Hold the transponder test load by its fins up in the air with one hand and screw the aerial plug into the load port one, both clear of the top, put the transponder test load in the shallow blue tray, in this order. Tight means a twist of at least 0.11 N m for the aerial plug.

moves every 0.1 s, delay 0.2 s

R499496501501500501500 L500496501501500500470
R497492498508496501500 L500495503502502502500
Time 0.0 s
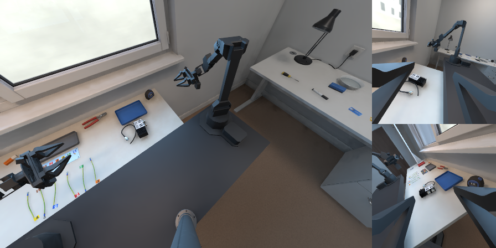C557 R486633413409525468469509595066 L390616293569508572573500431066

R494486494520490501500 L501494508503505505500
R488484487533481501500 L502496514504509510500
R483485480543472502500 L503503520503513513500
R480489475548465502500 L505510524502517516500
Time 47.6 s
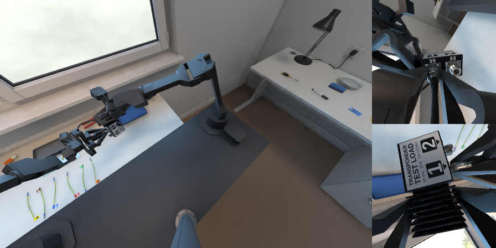C557 R407632338438578512454477414060 L407635325552527581491596474019

hold
L501486502502500497500
L501486503494495483500
L500486503482489465500
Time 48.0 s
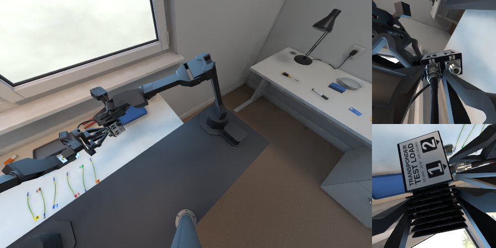C557 R407632339438578512454477414060 L407635325552527581489596475031

L500486503473485451500
L501486502468483444500
L500486502467482442500
L500487502467482441500
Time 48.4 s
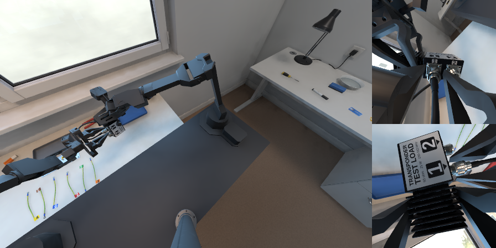C557 R407632339438578512454477414060 L407635325552527581528584454031

L500487502467482441500
L501487502467482441500
L501488502466482441500
L501489501466482441500
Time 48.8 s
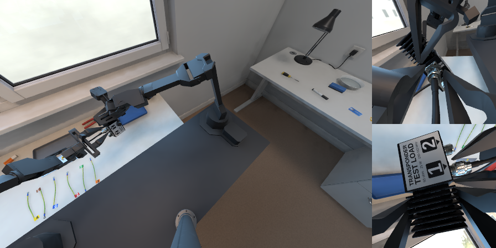C557 R407632339438578512454477414060 L407634325552526582578525443031

L502489501466482441500
L501489501466482441500
L501489501465482441500
L501490501465482441500
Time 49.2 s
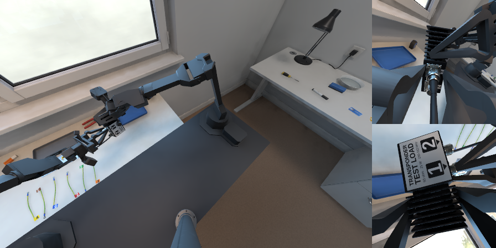C557 R407632339438578512454477414060 L407634326551526582579449466031

L501489501466483442500
L502488501467483443500
L502488501476487456500
L501488501487493474500
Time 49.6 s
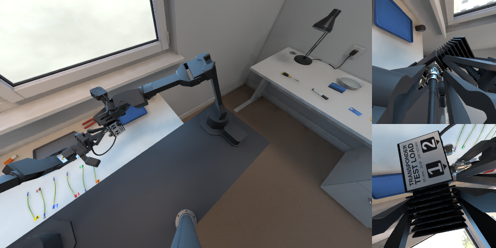C557 R407632339438578512455477414060 L407634326551526582530405512031

hold
hold
L500487502507502505469
L500487502512504513500
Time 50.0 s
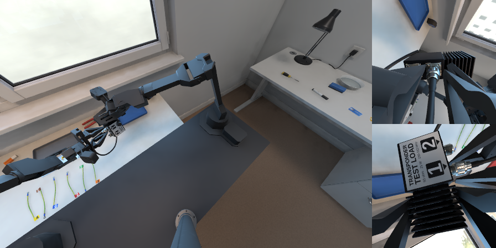C557 R407632339438578512455477414060 L407635325551527582500405531031

L500487502522509528500
L500486502530513541500
L500486502536515550500
L500486502538516553500
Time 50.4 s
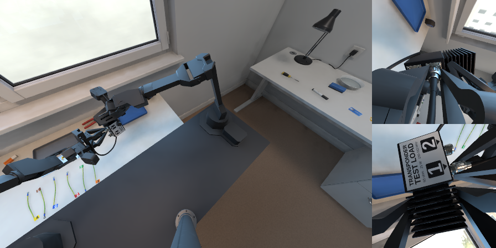C557 R407632339438578512454477414060 L407635325551527581521404519019

L500486502539517554500
L501486502538517554500
L501486502539517554500
L501486502539518554500
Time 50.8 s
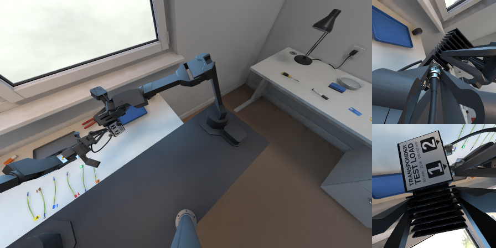C557 R407632339438578512454477414060 L407635325551527582572435476019

L501486502539518555500
L501486502539518554500
L501486502539518555500
L502486502539518555500
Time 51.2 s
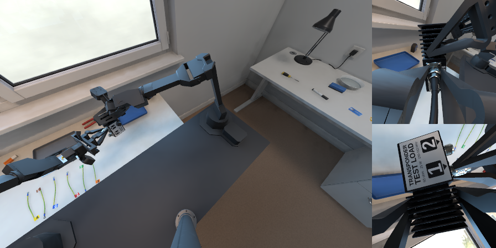C557 R407632339438578512454477414060 L407635325551527582584504446019

L502486502539518555500
L502487502539518555500
L502487502539518555500
L502487502537517553500
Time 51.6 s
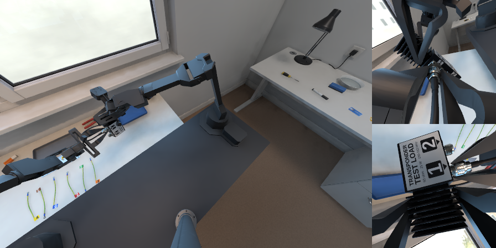C557 R407632339438578512454477414060 L407635325551527582547570447019

L502487502528513538500
hold
hold
hold
